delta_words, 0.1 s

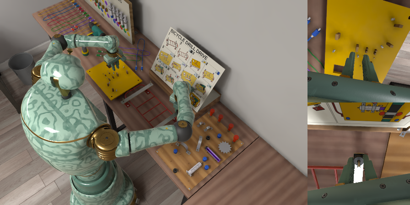R 140 1279 812, 0 100 0, 81 0 -59, 21. L -240 1239 1106, 0 100 0, -78 0 -63, 18. Base. Camera 1349, 0 83 56, 100 0 0

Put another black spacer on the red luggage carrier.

R left 1 down 1 near 1 open 15 L right 0 B500500500
